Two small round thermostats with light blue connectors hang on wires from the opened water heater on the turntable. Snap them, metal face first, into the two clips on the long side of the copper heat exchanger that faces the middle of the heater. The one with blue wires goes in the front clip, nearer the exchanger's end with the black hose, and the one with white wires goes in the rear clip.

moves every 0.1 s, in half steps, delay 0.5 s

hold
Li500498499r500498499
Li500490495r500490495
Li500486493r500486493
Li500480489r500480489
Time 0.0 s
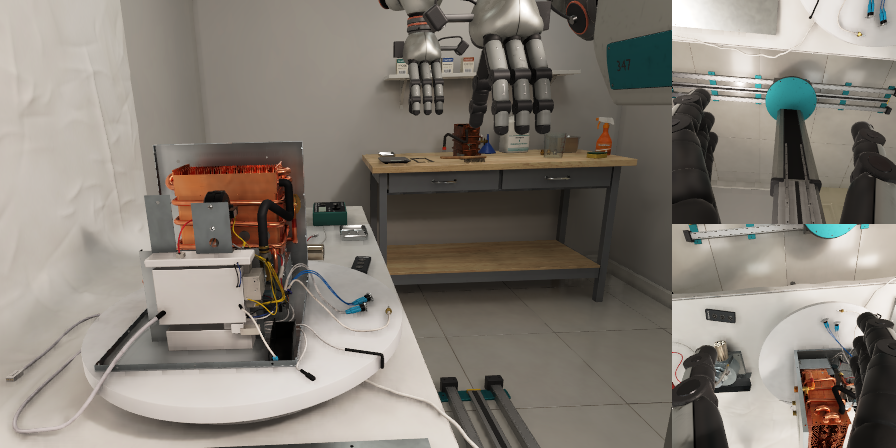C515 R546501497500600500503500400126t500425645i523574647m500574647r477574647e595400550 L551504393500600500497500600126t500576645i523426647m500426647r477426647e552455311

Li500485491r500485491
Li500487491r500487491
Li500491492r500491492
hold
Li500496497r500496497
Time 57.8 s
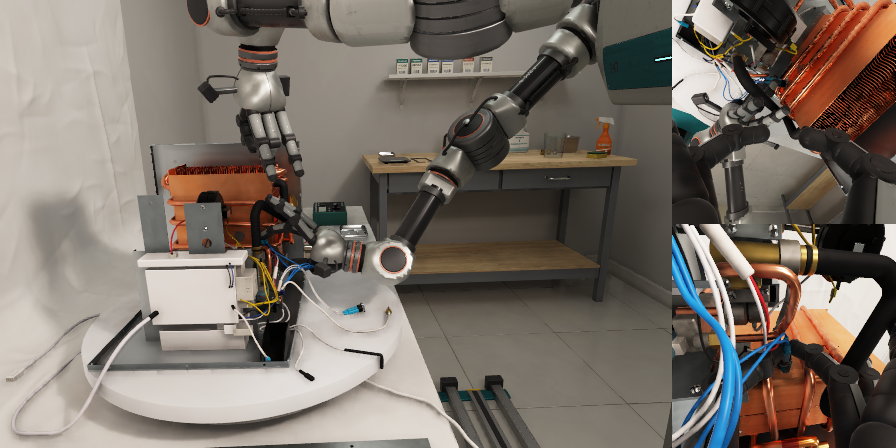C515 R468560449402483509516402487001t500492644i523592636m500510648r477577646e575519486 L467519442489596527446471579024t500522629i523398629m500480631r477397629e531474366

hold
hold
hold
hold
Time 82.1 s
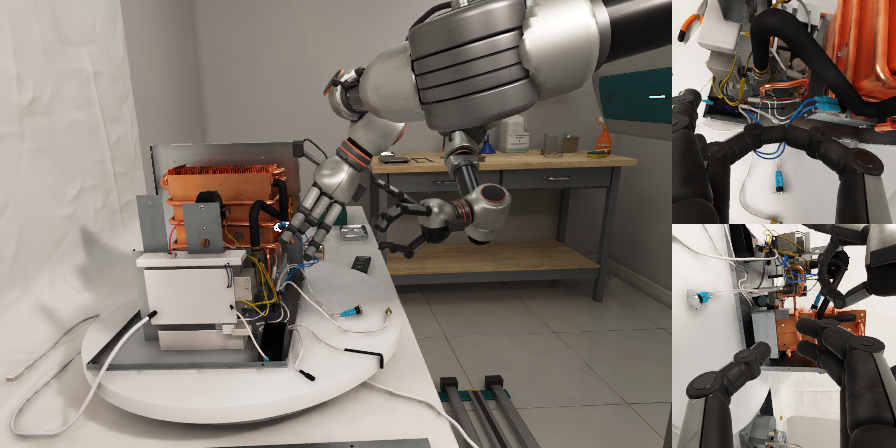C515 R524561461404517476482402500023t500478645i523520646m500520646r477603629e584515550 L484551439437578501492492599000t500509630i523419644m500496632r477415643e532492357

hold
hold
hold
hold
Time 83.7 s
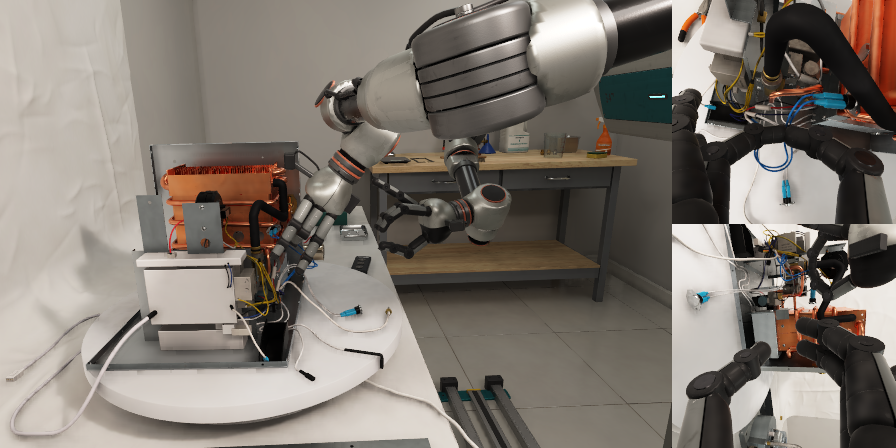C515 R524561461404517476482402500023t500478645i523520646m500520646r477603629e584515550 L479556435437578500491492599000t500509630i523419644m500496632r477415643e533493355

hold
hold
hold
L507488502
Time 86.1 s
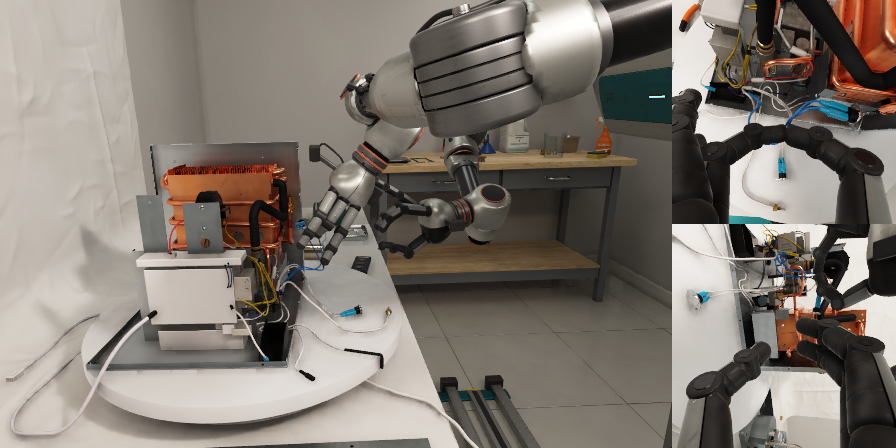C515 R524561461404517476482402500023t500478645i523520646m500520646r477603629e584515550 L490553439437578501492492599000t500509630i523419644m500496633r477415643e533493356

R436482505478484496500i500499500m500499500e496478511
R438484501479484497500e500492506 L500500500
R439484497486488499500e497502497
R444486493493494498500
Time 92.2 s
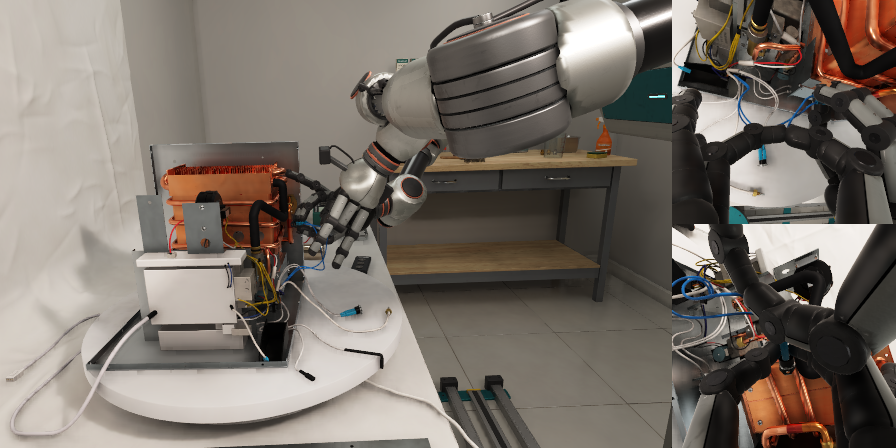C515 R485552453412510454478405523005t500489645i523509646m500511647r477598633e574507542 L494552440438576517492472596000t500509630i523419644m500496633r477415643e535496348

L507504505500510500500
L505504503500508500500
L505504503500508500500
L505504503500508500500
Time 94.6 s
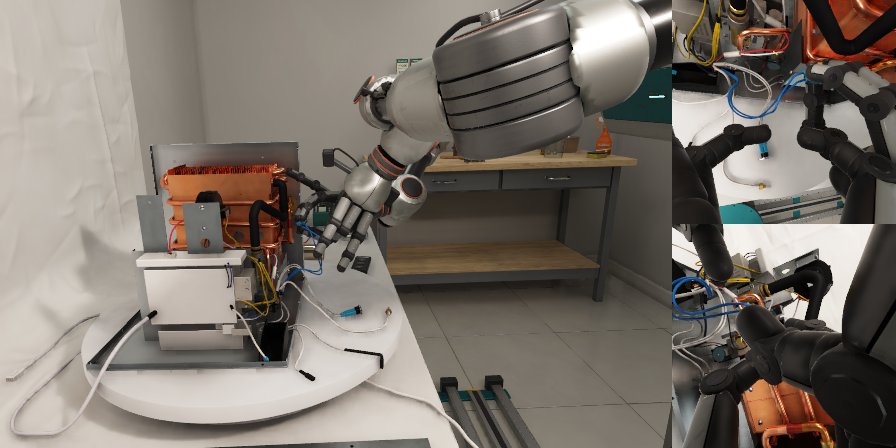C515 R485552453412510454478405523005t500489645i523509646m500511647r477600631e574507543 L498553442441576526505472596022t500521629i523397629m500481631r477398629e536496344

L490434485507484475500
R502500496503506503500 L485434489508482472500
R502500490510518505500 L478438496508482472500
R502502487517526507500 L466446503508482472500
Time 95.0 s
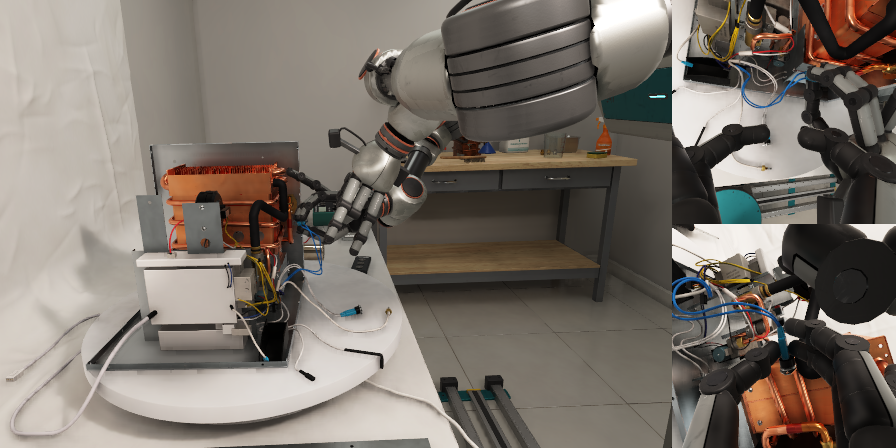C515 R485552453412510454478405523005t500489645i523509646m500511647r477600631e574507542 L501543438445579525500470595023t500521629i523397629m500480631r477398629e536493340

R502504487517530507500 L447450509509482471500
R502504487517530507500e489528451 L431458515509482471500
R501504489518530508500e488526447 L422468517508482472500
R501506489516530510500e491530444 L422482517507484475500
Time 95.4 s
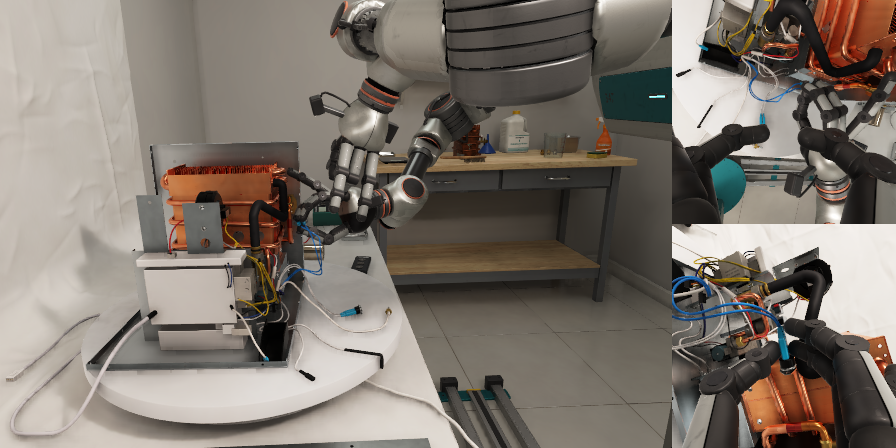C515 R485552452410510458480405522005t500489645i523509646m500511647r477600631e574508542 L499529435458588523481467592023t500521629i523397629m500480631r477398629e535486338

R499504490514532509500e493532440 L425496517507486481500
R498504491512532511500 L429504516504488486500
R496506490512530514500 L437510515504490489500
R495508491512530514500 L454512511503494495500
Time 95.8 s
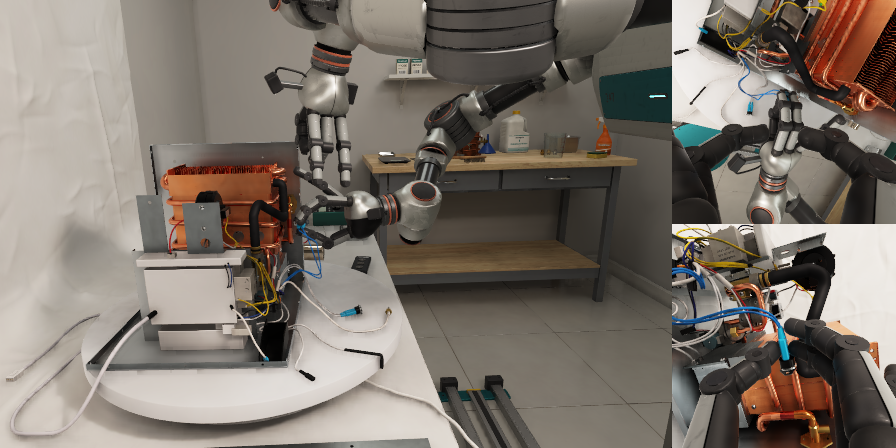C515 R485553450403509479488401513005t500489645i523509646m500512647r477600631e572514534 L487519437475594524461467586023t500521629i523397629m500480631r477398629e532482346

R491506492512530514500 L480508504
R488508492510530515500
R489508491510530515500
R492506494509522511500
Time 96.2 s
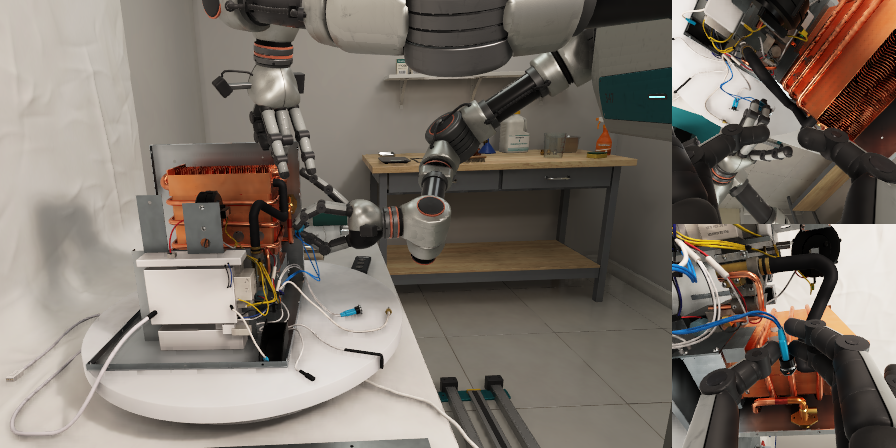C515 R484554449400502502498400504005t500489645i523509646m500512647r477600631e571520521 L471518441488596527448471580023t500521629i523397629m500480631r477398629e530479360

R496502498504510505500
R498500501
R500500503500502500500
R500500500
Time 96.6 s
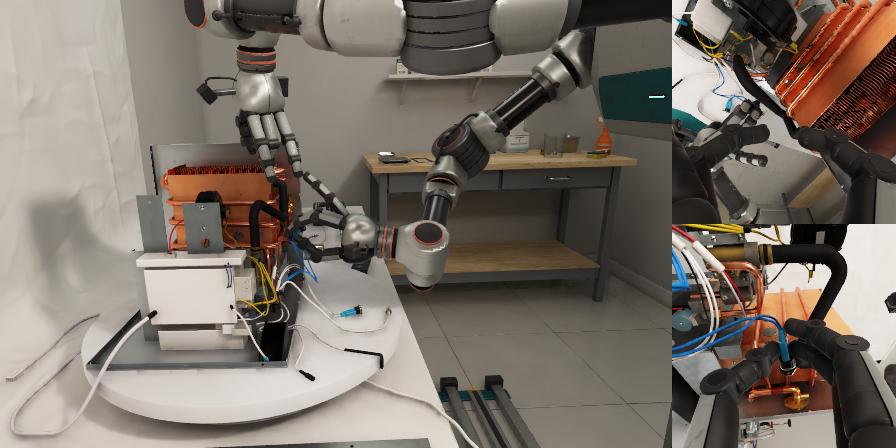C515 R482555448403490524509401495005t500489645i523509646m500512647r477600631e572527505 L467520442489596527446471579023t500521629i523397629m500480631r477398629e529478366

hold
L499500498
R497500500
R487502503497496503500
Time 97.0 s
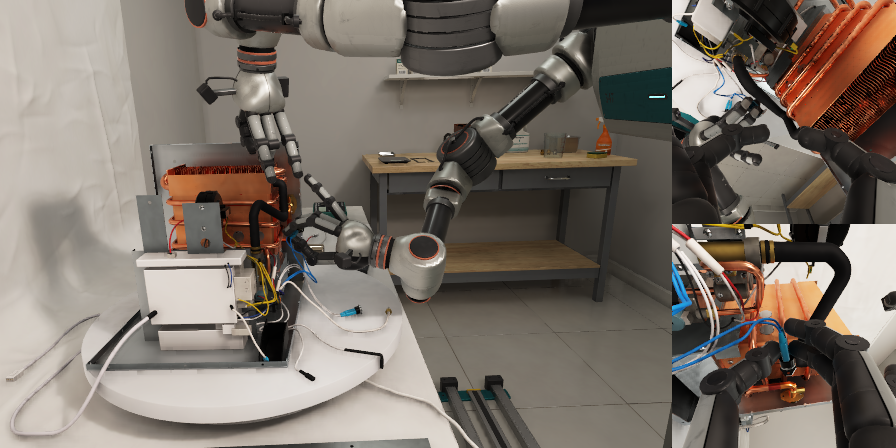C515 R481556447406486530512401491005t500489645i523509646m500512647r477600631e572529496 L467520442489596527446471579023t500521629i523397629m500480631r477398629e529478366

R477502504495494504500
R471504504493494504500e492490491
R470504502493494504500
R471504504497494503500
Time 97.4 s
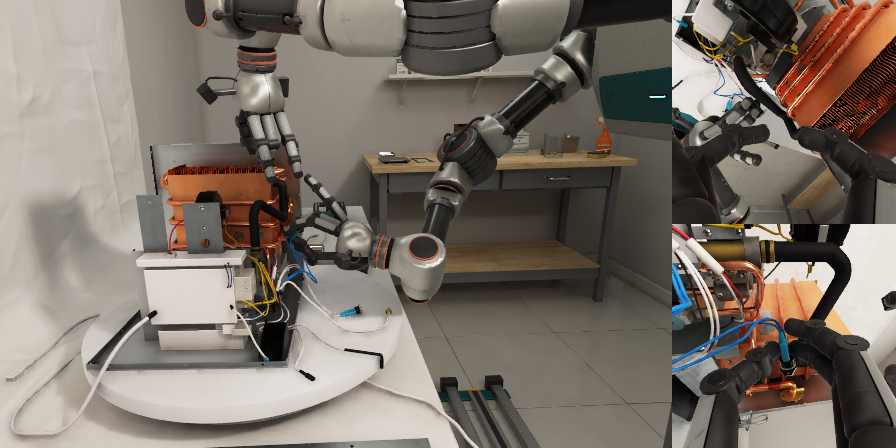C515 R481556447406486531512401491005t500489645i523509646m500512647r477600631e573529496 L467520442489595527446471579023t500521629i523397629m500480631r477398629e529478366

R474506507498494501500
R477506507497496503500
R478506506498496501500
R480506501
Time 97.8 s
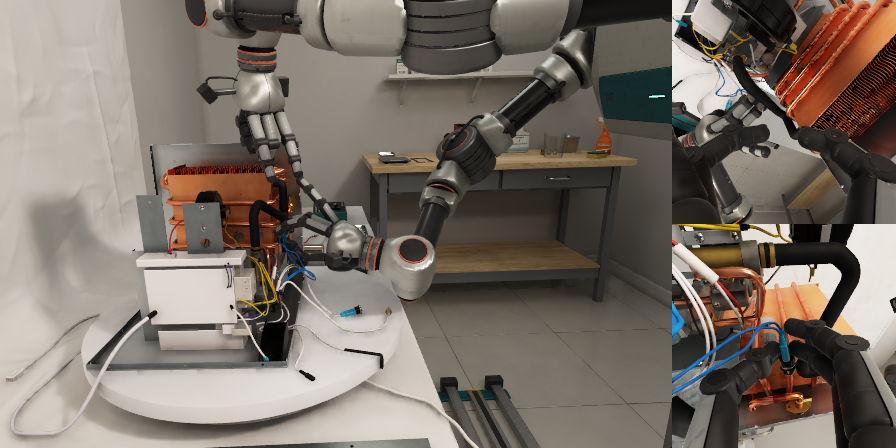C515 R476556448405484528515401496005t500489645i523509646m500512647r477600631e572528495 L467520442489596527446471579023t500521629i523397629m500480631r477398629e529478366

R481504503
R483504502498500501500
R484504500
R490502498
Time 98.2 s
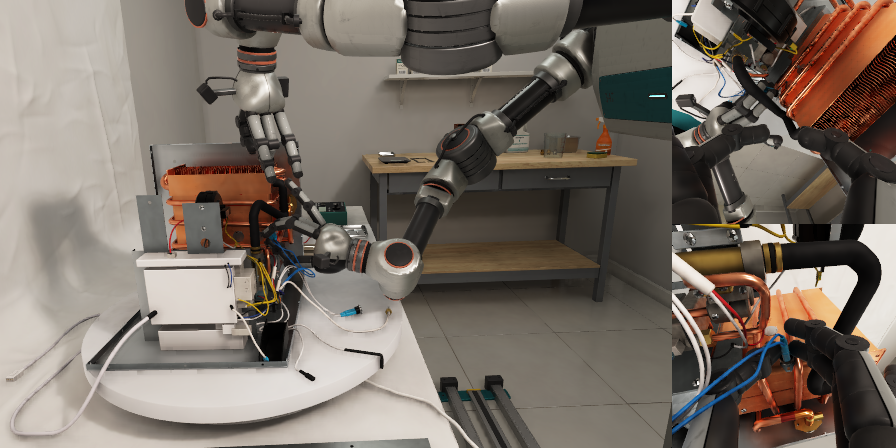C515 R471558449405483525517402498005t500489645i523509646m500512647r477600631e571527492 L467520442489596527446471579023t500521629i523397629m500480631r477398629e529478366

R496500498
hold
hold
R506500495
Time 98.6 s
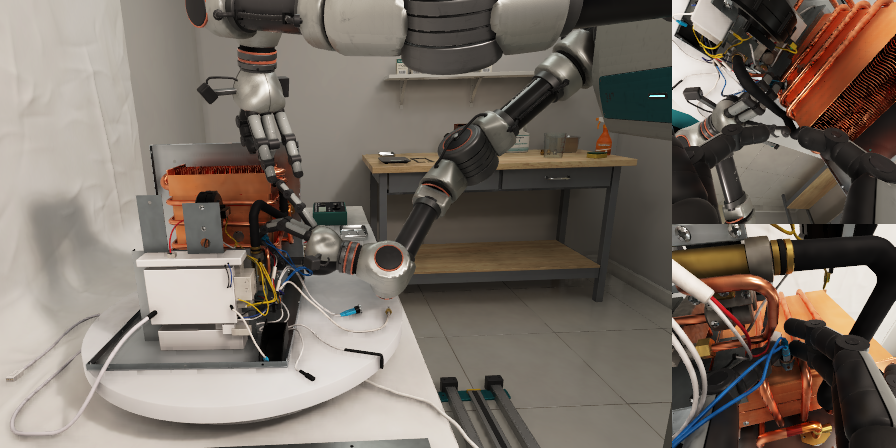C515 R467559450405482524518402498005t500489645i523509646m500512647r477600631e571527489 L467520442489596527446471579023t500521629i523397629m500480631r477398629e529478366

R516498494500500500500
R522496492
R525494492
R526494493
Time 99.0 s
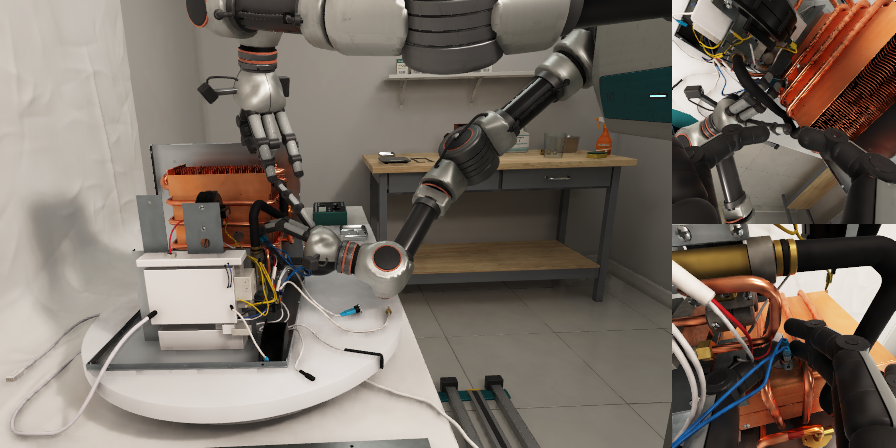C515 R466559450404483524517402498004t500490645i523509646m500512647r477600631e571527488 L467519442489596527446471579023t500521629i523397629m500480631r477398629e529478366

R523496496
R521496497
R523496499e498498515
R524496500
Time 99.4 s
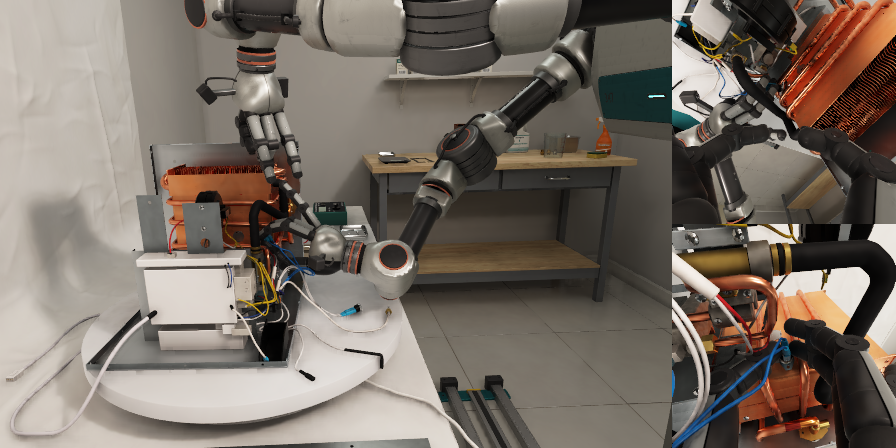C515 R469558449404483524517401498005t500489645i523509646m500512647r477600631e571527491 L467520442489596527446471579023t500521629i523397629m500480631r477398629e529478366

R523496499
R514498498
hold
hold
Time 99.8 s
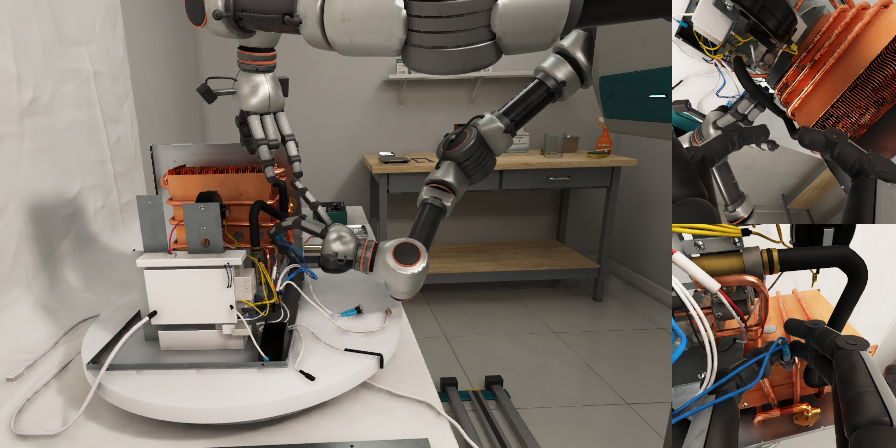C515 R474557448404483524517401498005t500489645i523509646m500512647r477600631e572528494 L467520442489595527446471579023t500521629i523397629m500480631r477398629e529478366

hold
R504500502502488499500
R508498503502474496500
R510498505503468495500
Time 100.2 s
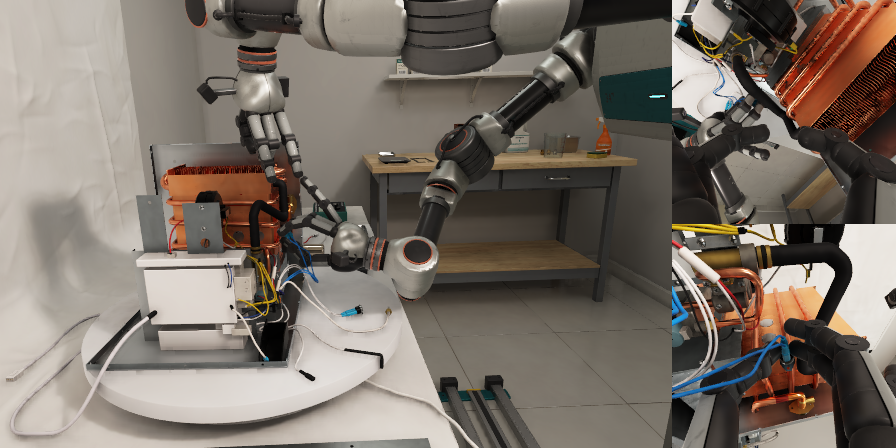C515 R478557448404483524517402498005t500489645i523509646m500512647r477600631e572528498 L467520442489595527446471579023t500521629i523397629m500480631r477398629e529478366

R510498505505468496500
R508498503505468496500
R508496503503468495500e489462557
R508498503503468495500e488458553
R508498503503472495500
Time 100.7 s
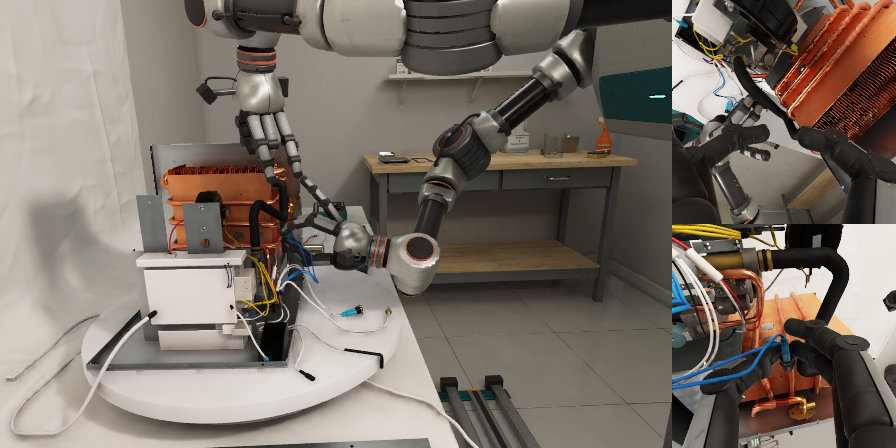C515 R479557448402484515516401499005t500489645i523509646m500512647r477600631e571526504 L467520441489595527446471579023t500521629i523397629m500480631r477398629e529478366

R505498503502482496500
R500498503
hold
hold
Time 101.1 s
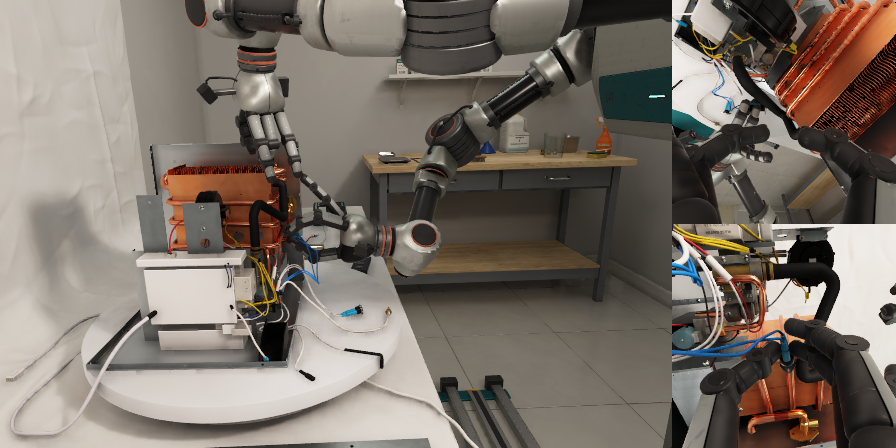C515 R481556448401488491513401500005t500489645i523509646m500512647r477600631e569520517 L467520442489595527446471579023t500521629i523397629m500480631r477398629e529478366

Rt500502499i500499500m500497499
Rt500505498i500496499m500495498r500497502
Rt500507496i500494498m500493497r500494505
Rt500507497r500494505
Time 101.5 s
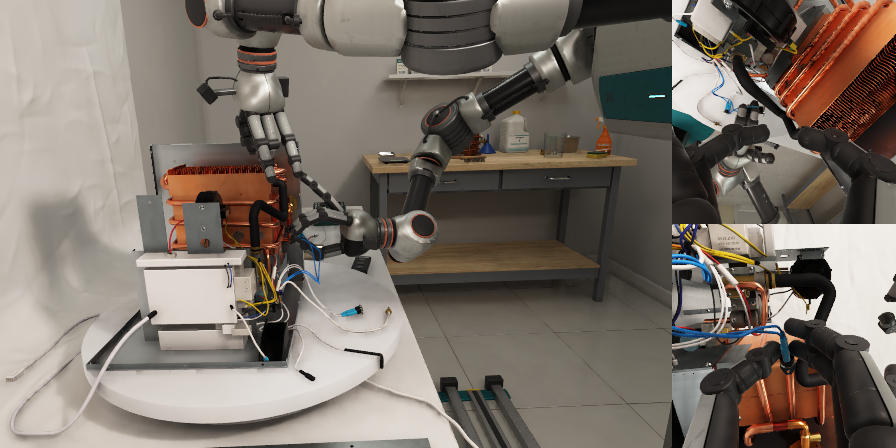C515 R483556448403490477510400500005t500489645i523509646m500512647r477600631e568515524 L467520442489596527446471579023t500521629i523397629m500480631r477398629e529478366

Rr500494505
Ri500499500m500493498r500493505
Rr500493504
R500500500498502501500r500493504
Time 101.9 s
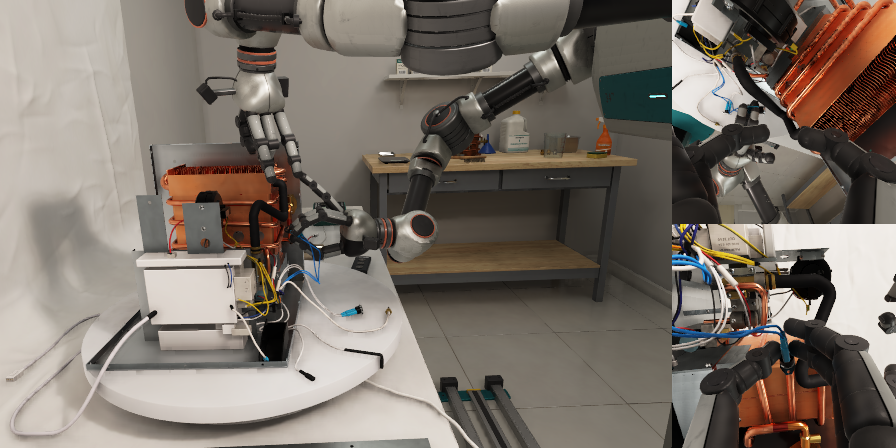C515 R482556448403490477510400500004t500490645i523508646m500511647r477599632e568515524 L467520442489596527446471579023t500521629i523397629m500480631r477398629e529478366

R499500498498514504500i500498499m500492497r500493504
R499502496498526504500r500493504
R498502494498532504500r500493504
R495502494498534504500
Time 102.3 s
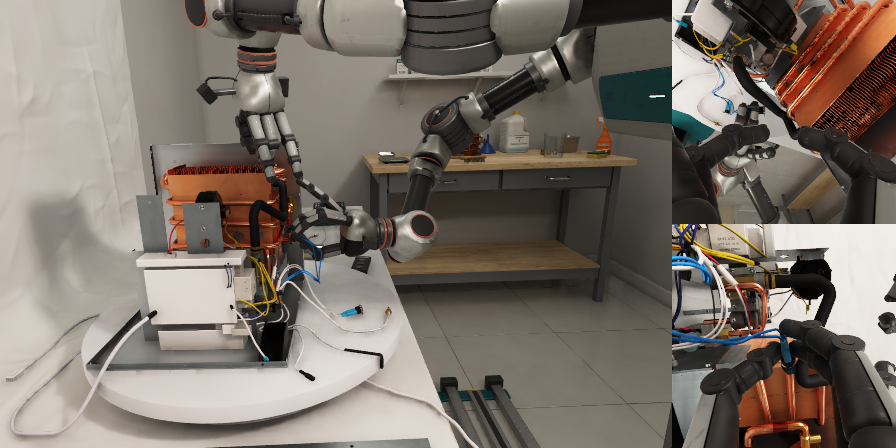C515 R482556448403490477510400500002t500491644i523505645m500511647r477592637e568515524 L467520442489596527446471579023t500521629i523397629m500480631r477398629e529478366

R490504495498536507500e506530431
R489504496498536507500
R488502495498534504500
R486504496498530504500
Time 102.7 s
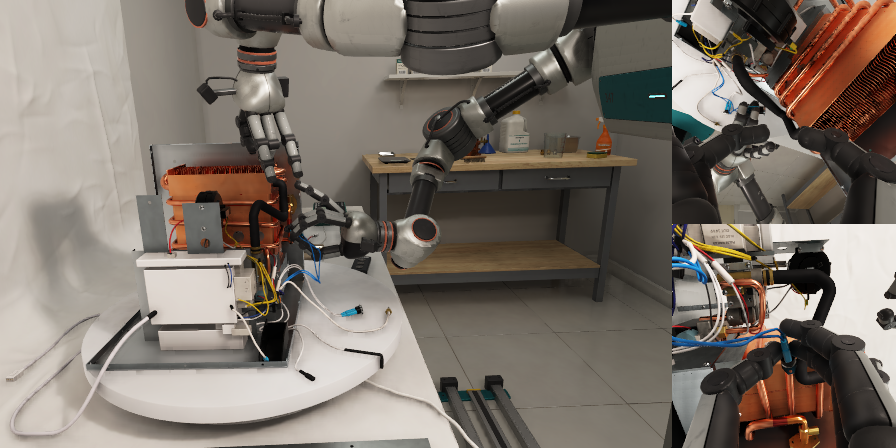C515 R482556448402488487512401500002t500491644i523505645m500511647r477584642e569519520 L467520442489596527446471579023t500521629i523397629m500480631r477398629e529478366

R480504499498522504500
R477506501498514501500
R476506503500508500500
R476506503500506500500
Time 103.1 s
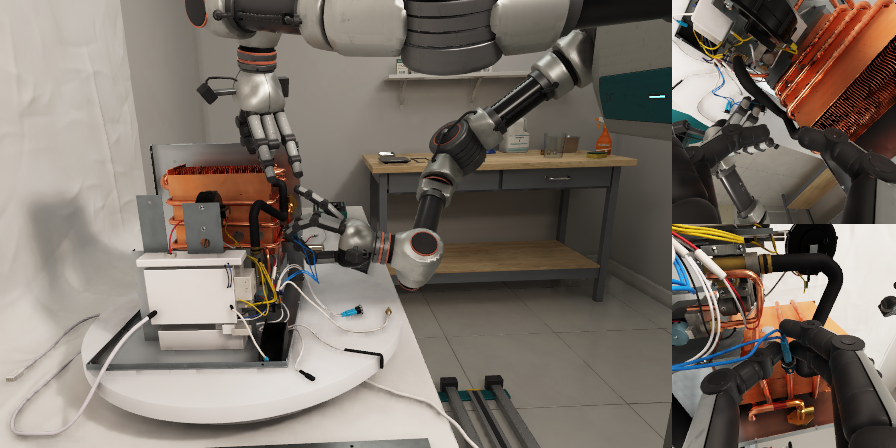C515 R480556448402484513516401497002t500491644i523505645m500511647r477579645e571526505 L467520442489596527446471579023t500521629i523397629m500480631r477398629e529478366

R476506503500504500500
R477504501500502500500
R480502501
R481502503
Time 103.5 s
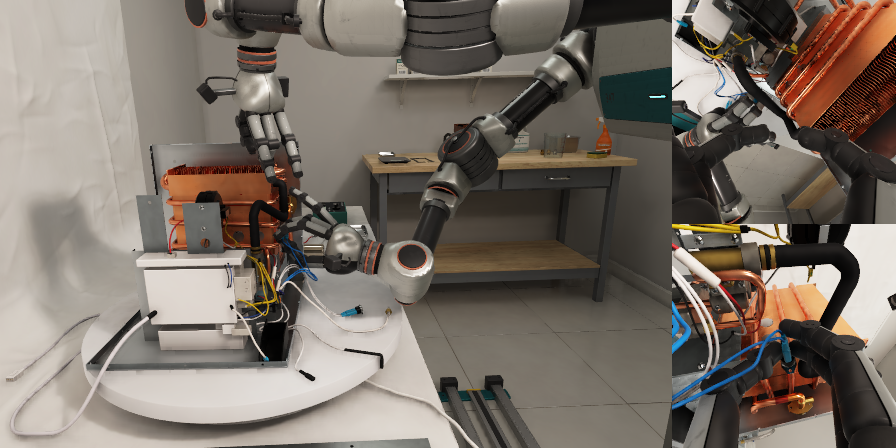C515 R476557448406482529518402495002t500491644i523505645m500511647r477579645e572529492 L467520442489596527446471579023t500521629i523397629m500480631r477398629e529478366

R481502503
R477502501500500497500
R479504500
R485504498500500497500
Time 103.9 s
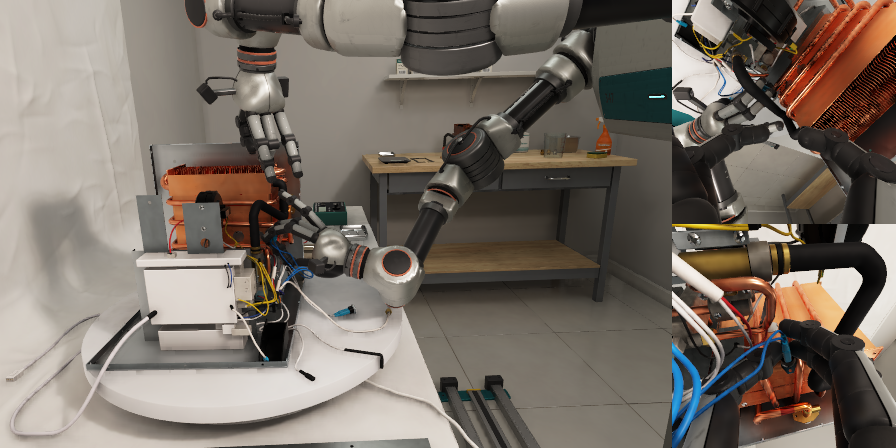C515 R471558449407481532518402495002t500491644i523505645m500511647r477579645e573529485 L467520442489596527446471579023t500521629i523397629m500480631r477398629e529478366

R490502495
hold
hold
hold
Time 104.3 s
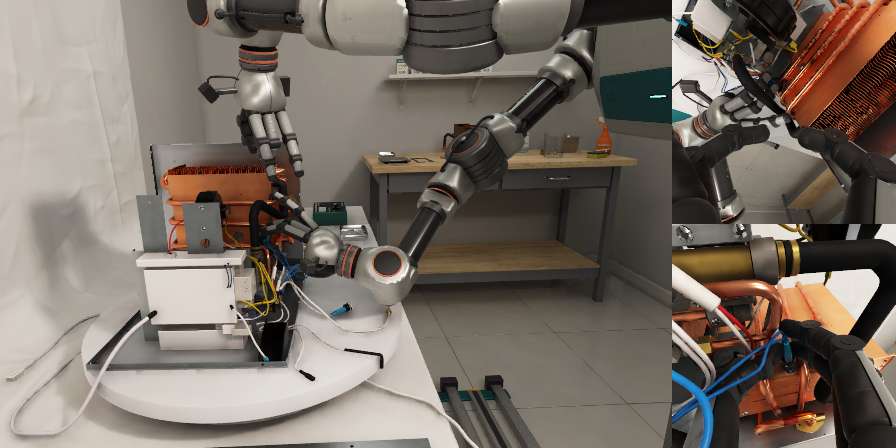C515 R467559450407482532517402494002t500492644i523505645m500511647r477579645e573528481 L467519442489596527447471579023t500521629i523397629m500480631r477398629e529478366

hold
hold
hold
hold
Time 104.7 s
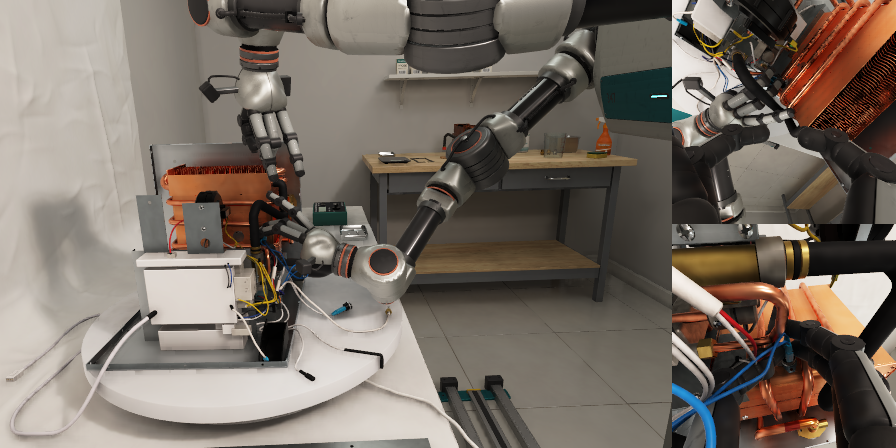C515 R466559450407483532515401494002t500493644i523505645m500512647r477579645e573528481 L468519442488596527447471579023t500521629i523397629m500480631r477398629e529478366

R493500495497500503500m500492497r500499500
R496500495498498504500t500503499m500493498
R499500496t500502499i500501500r500501499
R502500496500498503500m500494498r500504498
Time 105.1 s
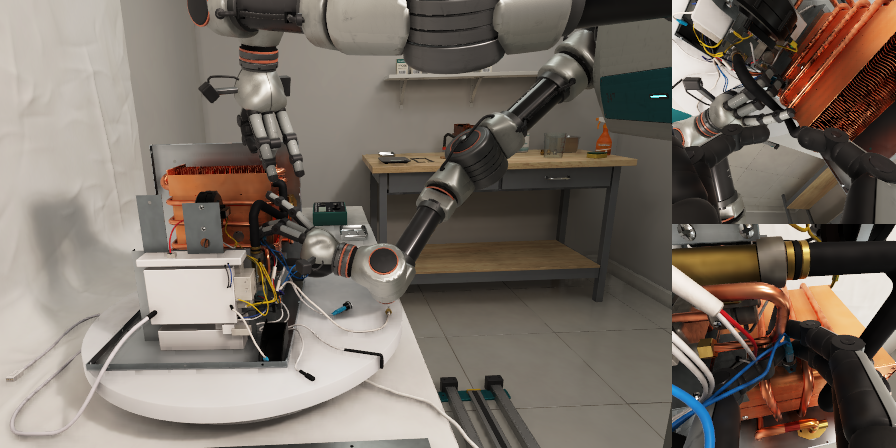C515 R466559450407484532515401494002t500493644i523505645m500512647r477579645e573528481 L467519442488596527447471579023t500521629i523397629m500480631r477398629e529478366

R505500496t500501500r500505497
R507500496498498501500r500506497
R507500496498498501500r500505497
R506498498500498503500r500505498
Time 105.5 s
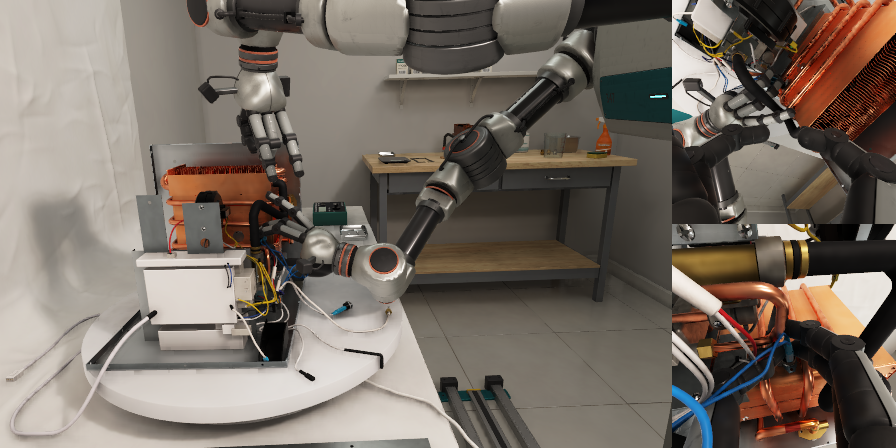C515 R466559450406483531515401494002t500493644i523505645m500513647r477578645e572528482 L467519442488596527446471579023t500521629i523397629m500480631r477398629e529478366

R507498499501496502500i500500501r500504498
R507500499r500503498
R504500499m500495498r500502499
Rr500502499
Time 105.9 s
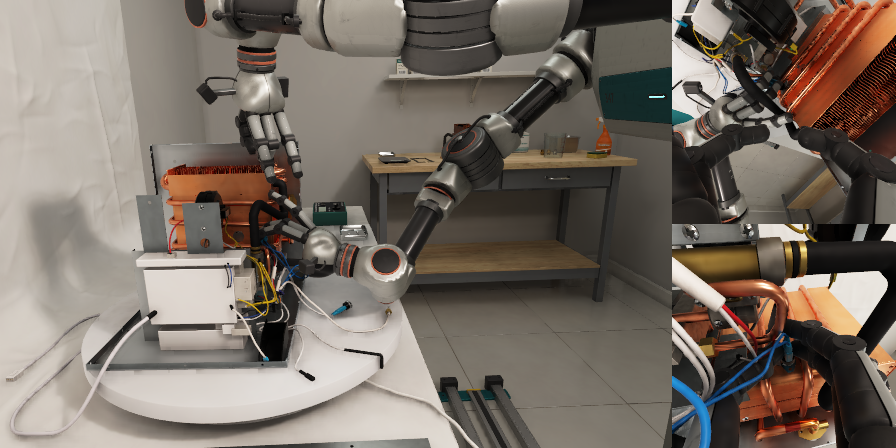C515 R467559450406483530516401494003t500491644i523506645m500512647r477583643e572528485 L467520442489596527446471579023t500521629i523397629m500480631r477398629e529478366

Rr500502499
hold
hold
R500500500500498500500
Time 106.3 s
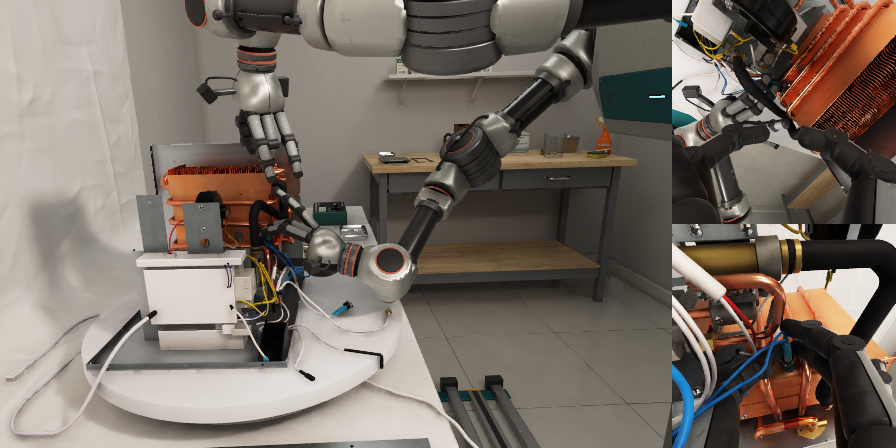C515 R468559450405482527517402494003t500491645i523506646m500512647r477588640e572528487 L467520442489596527446471579023t500521629i523397629m500480631r477398629e529478366

R498502501498496501500
R497502503500496503500
R498502501501496502500
R498502501500494500500
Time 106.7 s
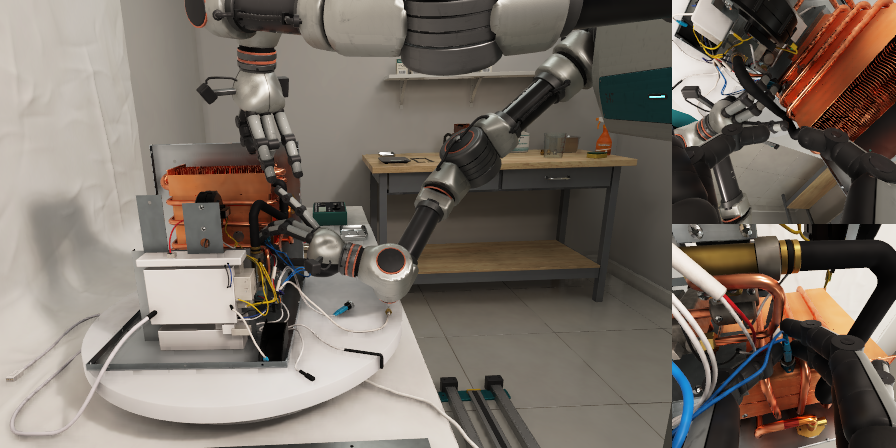C515 R468559450406482527517402494003t500491645i523506646m500512647r477590639e572528487 L467520442489596527446471579023t500521629i523397629m500480631r477398629e529478366

R498502501498494501500
R498500501500496503500
R498500501500496503500
R496502501501496502500
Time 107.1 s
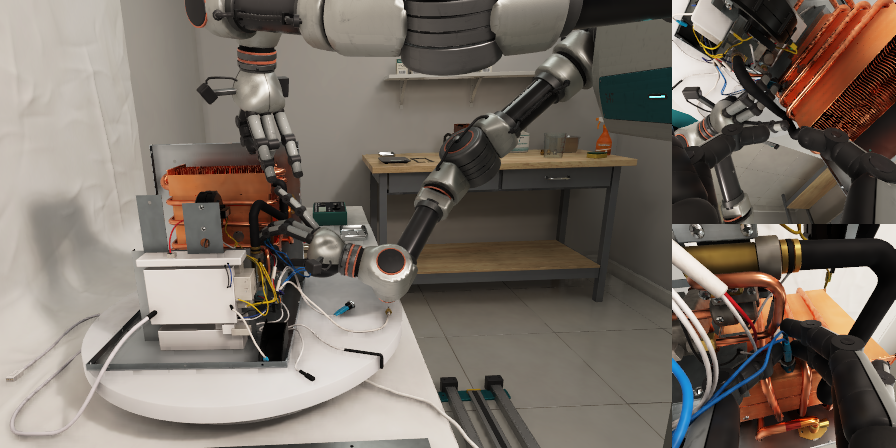C515 R468559450405481525518402495003t500491645i523506646m500512647r477590639e572528488 L467520442489596527446471579023t500521629i523397629m500480631r477398629e529478366

R496502501501496502500
hold
R501500502
hold
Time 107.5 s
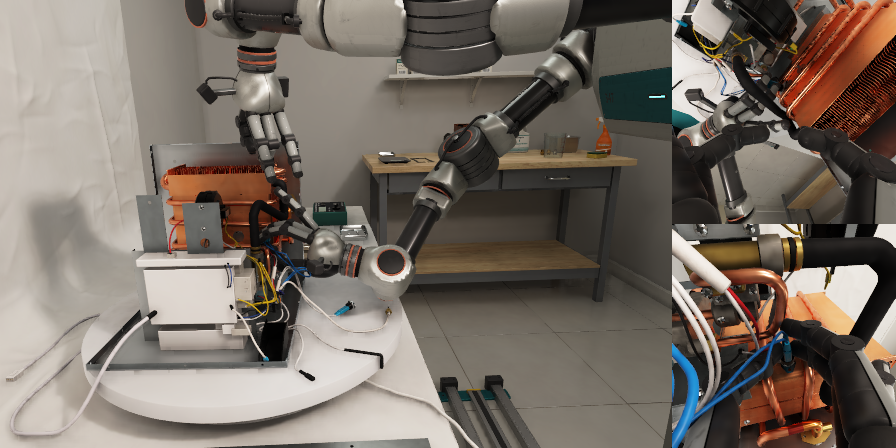C515 R468560450404480522519402496003t500491645i523506646m500512647r477590639e572528490 L467520442489596527446471579023t500521629i523397629m500480631r477398629e529478366

R500500500
Re494492500
hold
Re486482499
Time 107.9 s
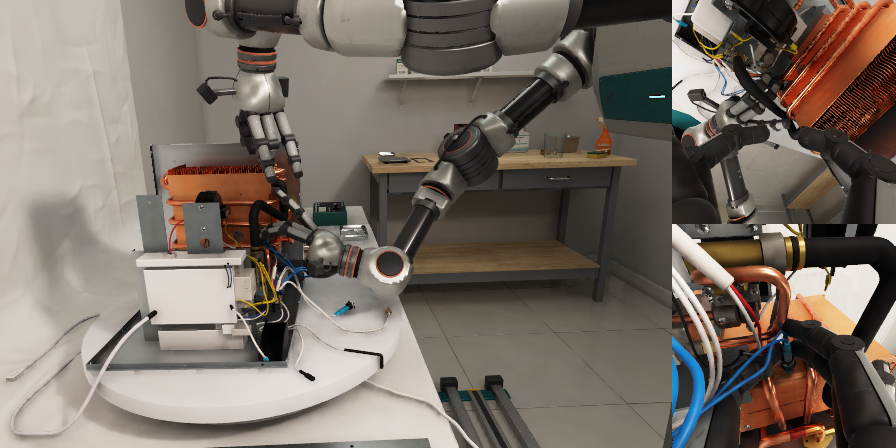C515 R467560450404479519521402496003t500491645i523506646m500512647r477590639e572528490 L467520442489596527446471579023t500521629i523397629m500480631r477398629e529478366

Re482476497
Re483476496
R499500498500506497500
R495500497502514496500
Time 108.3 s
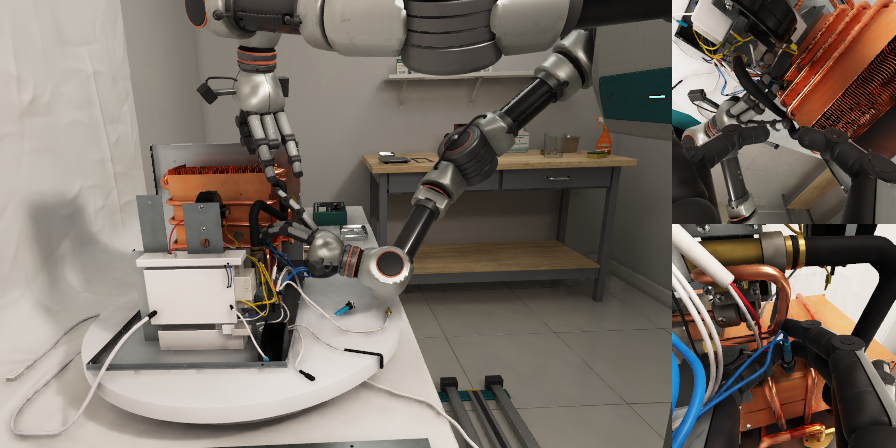C515 R467560450404479519521402496003t500491645i523506646m500512647r477590639e571527490 L467520442489596527446471579023t500521629i523397629m500480631r477398629e529478366

R492500497505516496500e516514460
R492500497505516496500e517512459
R493500495505512496500e512508465
R492500497503510497500e512504468
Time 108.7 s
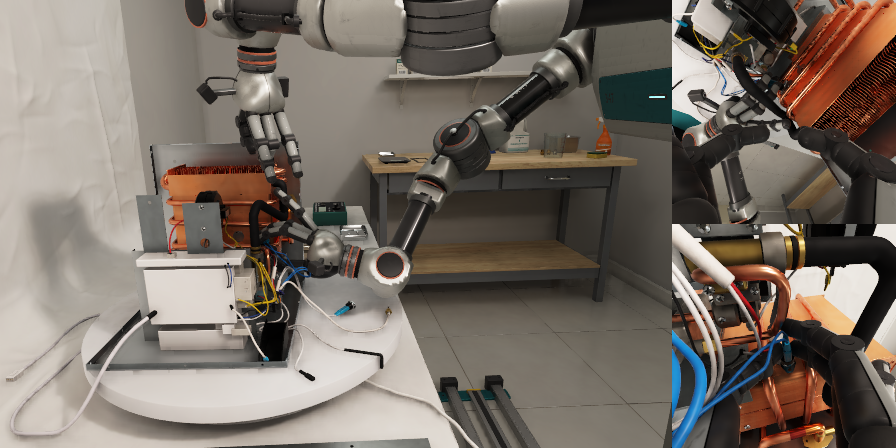C515 R467560450404479519521402496003t500491645i523506646m500512647r477590639e568523490 L467520442489596527446471579023t500521629i523397629m500480631r477398629e529478366

R490500498502508496500e509506468
R487502498500508497500e513504463
R487504498500508500500e514504458
R487506498e516506460
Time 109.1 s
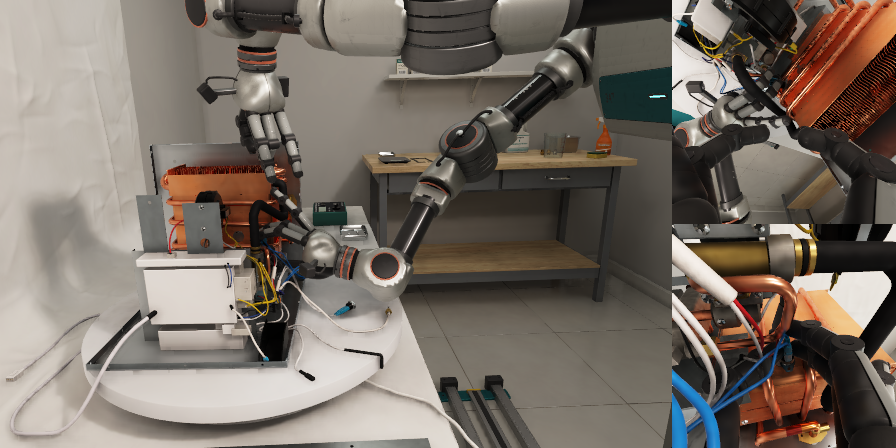C515 R466560450406481527518402492003t500491645i523506646m500512647r477590639e570525483 L467520442489596527446471579023t500521629i523397629m500480631r477398629e529478366

R487506498498504501500e517506461
R487506498e517508461
R487506498498502504500e518508466
Re515508471
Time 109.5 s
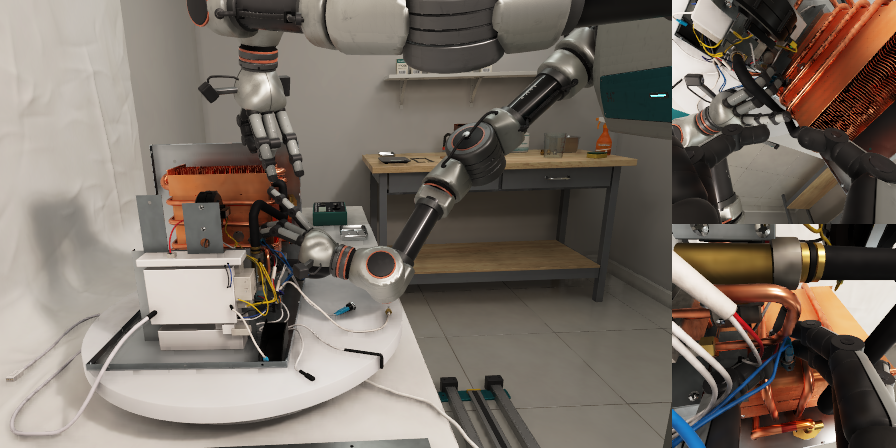C515 R465560450408483534513402488002t500493644i523506646m500513647r477590639e572525478 L467519442488596527447471579023t500521629i523397629m500480631r477398629e529478366

hold
hold
hold
hold
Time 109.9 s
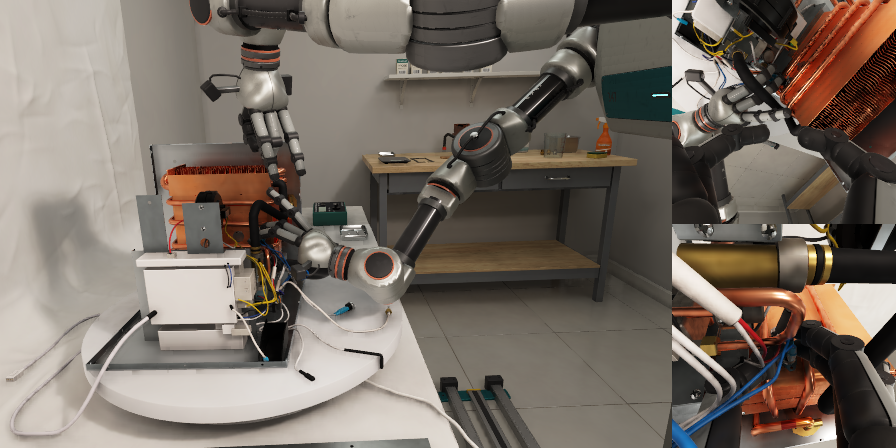C515 R465560450408484536512402487002t500495643i523506646m500514648r477590639e573526474 L468519442488595527447471579023t500521629i523397629m500480631r477398629e529478366

hold
hold
R493506498500498506500
R494504500500494506500
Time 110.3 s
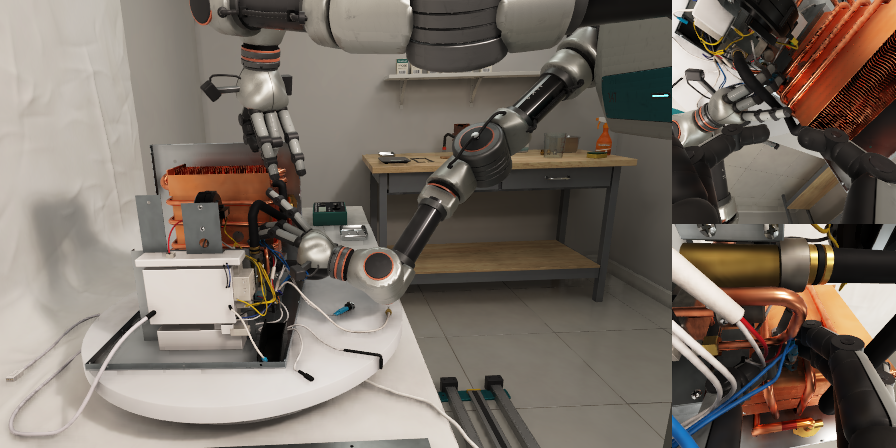C515 R465560450408484536512402487002t500495643i523506646m500515648r477590639e573525474 L468519442488595527447471579023t500521629i523397629m500480631r477398629e529478366

R497504500500494506500
R500502500500494506500e502508511
R503502500500492506500
R506502500500492506500
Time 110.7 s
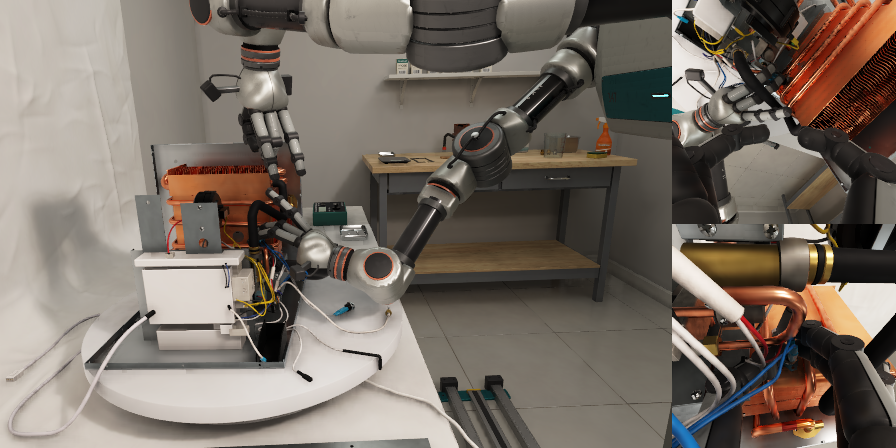C515 R465560450408484536511402487002t500495643i523506646m500515648r477590639e573525474 L468519442488595527447471579023t500521629i523397629m500480631r477398629e529478366

R504500502501494504500
R507498502501494504500
hold
hold
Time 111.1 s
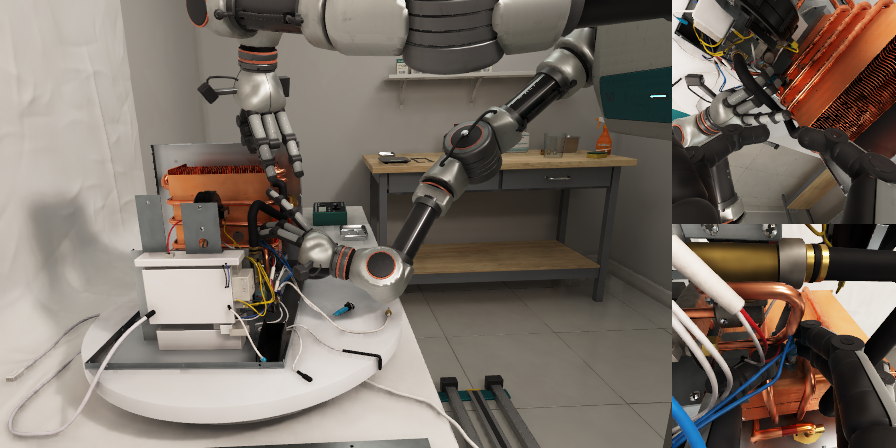C515 R465560450407483531513402487002t500494644i523506646m500515648r477590639e570525480 L467519442489595527446471579023t500521629i523397629m500480631r477398629e530478366

hold
hold
R497500500
R494500500500498500500
